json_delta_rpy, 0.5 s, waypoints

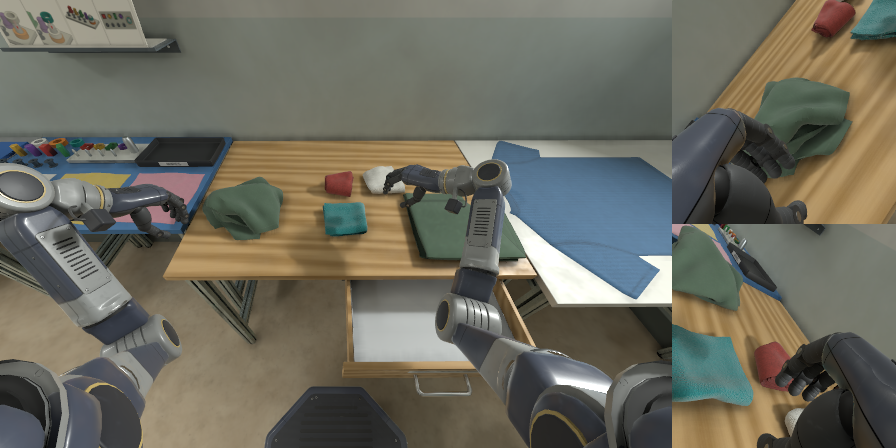R 619 -169 238, 24 35 -91, 52 74 43, 45, tips 15 17 124, 21 77 125, 4 76 125, -12 78 122, -28 79 109. L 461 366 295, 8 -4 -100, -90 42 -9, 30, tips 14 -25 124, 21 -69 125, 4 -69 125, -13 -70 122, -28 -72 109. Base. Head 0 49. Camera 112 1 703, 66 0 -75, 0 -100 0

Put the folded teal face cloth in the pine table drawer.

{"right": {"position": {"x": 0.1, "y": 0.4, "z": -6.3}, "thumb": {"thumb_x": 0.1, "thumb_y": -0.1, "thumb_z": 0.0}, "index": {"index_x": -0.1, "index_y": 0.0, "index_z": -0.1}, "ring": {"ring_x": 0.0, "ring_y": -0.5, "ring_z": 0.0}, "little": {"little_x": 0.1, "little_y": -0.5, "little_z": -0.1}}, "left": {"position": {"x": -0.1, "y": 0.0, "z": -0.5}, "rotation": {"roll": -0.1, "pitch": 0.0, "yaw": 0.0}, "thumb": {"thumb_x": 0.1, "thumb_y": 0.2, "thumb_z": 0.0}, "middle": {"middle_x": 0.0, "middle_y": -0.1, "middle_z": 0.0}, "ring": {"ring_x": 0.0, "ring_y": -0.1, "ring_z": 0.0}, "little": {"little_x": 0.0, "little_y": -0.2, "little_z": 0.0}}, "head": {"pan": -0.1, "tilt": 0.0}}
